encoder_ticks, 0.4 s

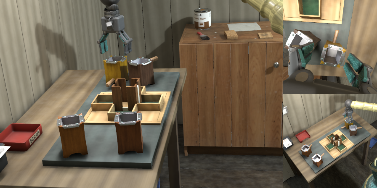R joints 143 60 31 87 -65 -82 -49, 732 -601 166, 0 1 -100, 87 -50 -1, 98. Torso joints 519. Camera 776 1277 727, -7 -92 -38, -99 10 -8
3680,2736,2397,3033,1304,1111,1493,98,519

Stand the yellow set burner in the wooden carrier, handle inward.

3670,2738,2391,3004,1300,1115,1441,98,519
